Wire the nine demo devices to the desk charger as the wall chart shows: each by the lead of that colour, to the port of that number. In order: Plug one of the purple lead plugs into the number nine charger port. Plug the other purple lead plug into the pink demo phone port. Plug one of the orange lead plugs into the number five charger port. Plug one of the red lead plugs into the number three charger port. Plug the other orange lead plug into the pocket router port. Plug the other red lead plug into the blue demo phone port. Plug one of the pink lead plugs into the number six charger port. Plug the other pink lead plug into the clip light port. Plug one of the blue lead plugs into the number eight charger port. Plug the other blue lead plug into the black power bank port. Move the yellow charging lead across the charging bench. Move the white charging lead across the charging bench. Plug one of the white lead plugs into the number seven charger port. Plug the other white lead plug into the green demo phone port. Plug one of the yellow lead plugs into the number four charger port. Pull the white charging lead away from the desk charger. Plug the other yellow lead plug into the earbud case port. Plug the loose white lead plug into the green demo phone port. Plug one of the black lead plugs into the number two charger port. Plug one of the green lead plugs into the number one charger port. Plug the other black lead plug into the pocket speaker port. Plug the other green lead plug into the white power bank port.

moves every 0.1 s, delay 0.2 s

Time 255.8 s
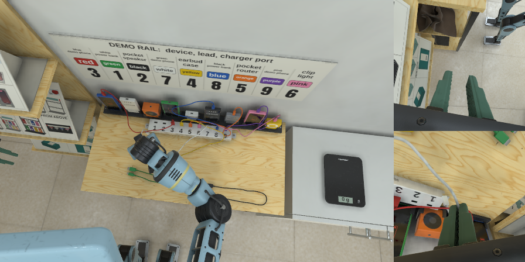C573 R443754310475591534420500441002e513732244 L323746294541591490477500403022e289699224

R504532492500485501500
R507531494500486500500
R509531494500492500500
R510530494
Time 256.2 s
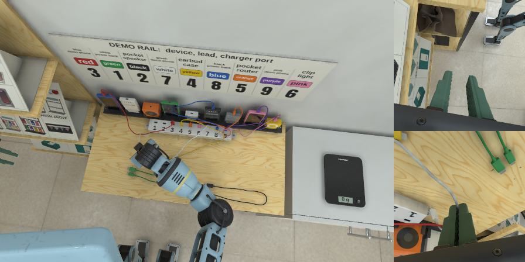C573 R442766306468590528433500425002e515737241 L323746294541591490477500403022e290699224

R509525494
R508519495
R506514496
R504510498500500500520
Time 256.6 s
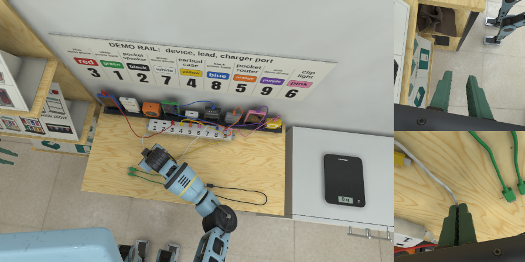C573 R446778303466590526439500421002e519742235 L323746294541591490477500403022e289699224

R502505499
hold
R500500500
R500499500
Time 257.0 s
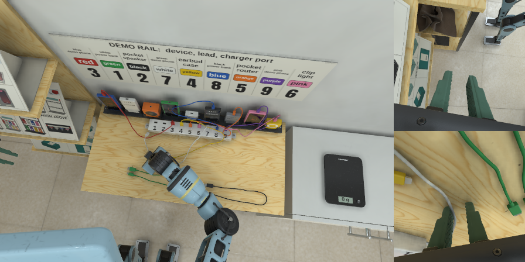C573 R448783302466590526439500421022e521744233 L323746294541591490477500403022e289699224

R501493499
R503485498
R505477497500500500503
R505473495
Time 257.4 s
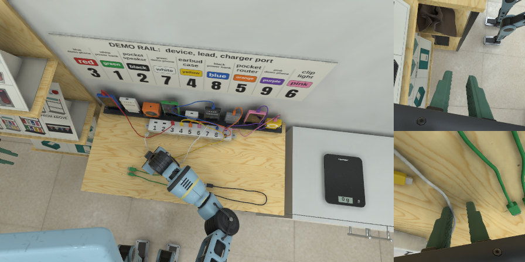C573 R448782302466590526439500421022e521744233 L323746294541591490477500403022e289699224

R505474495
R504478497
R503484498
R503489498
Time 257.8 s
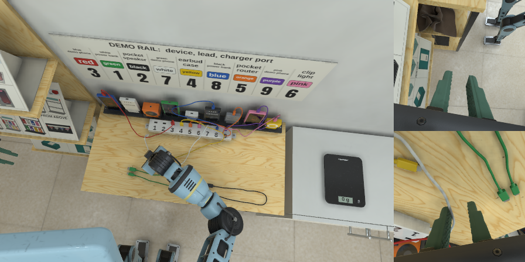C573 R450770300466590527439500421025e524739235 L323746294541591490477500403022e289699224

R502494499
hold
hold
R502501504
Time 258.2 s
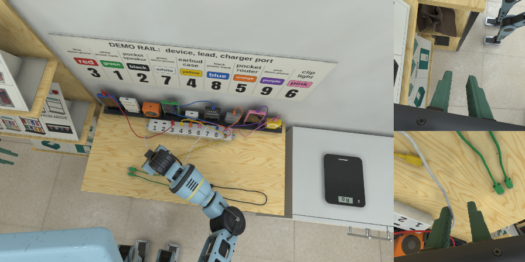C573 R451766299466590526439500421025e525738235 L323746294541591490477500403022e290699224

R504502506
R504505505e502497501
R502507502
R500508500
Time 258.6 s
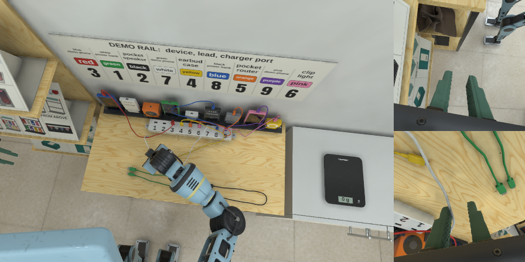C573 R452766301466590526439500421025e525738235 L323746294541591490477500403022e289699224

R500508499
hold
R500501500
R499500500500500500475
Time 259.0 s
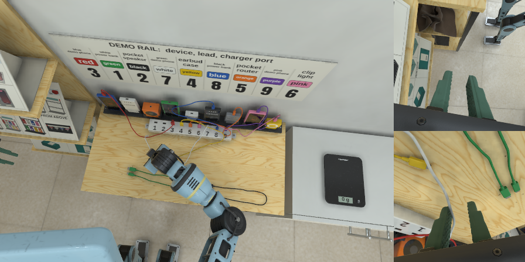C573 R453770301466590526439500421025e526739234 L323746294541591490477500403022e290699224

hold
hold
hold
hold
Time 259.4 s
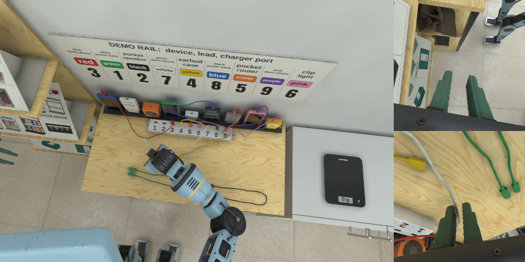C573 R452770301466590526439500421004e526739235 L323746294541591490477500403022e289699224

hold
R499492504
R497484509
R496476514
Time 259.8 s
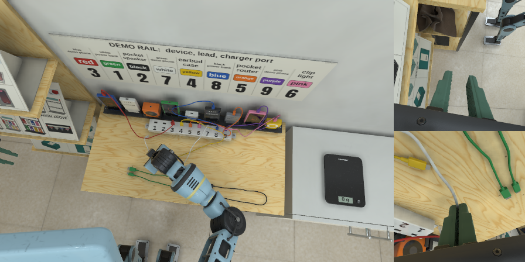C573 R452769301466590526439500421002e526739235 L323746294541591490477500403022e289699224

R495471516
R494467517
R495467516
R495466514
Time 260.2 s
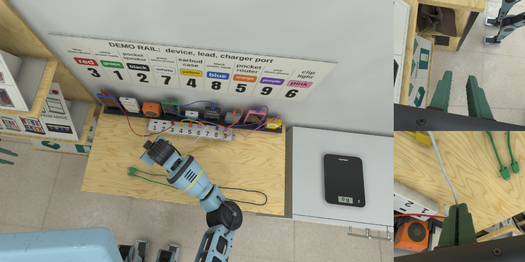C573 R450758307466590526439500421002e522733240 L323746294541591490477500403022e289699224

R495465513
R496464510
R496465508
R497468506
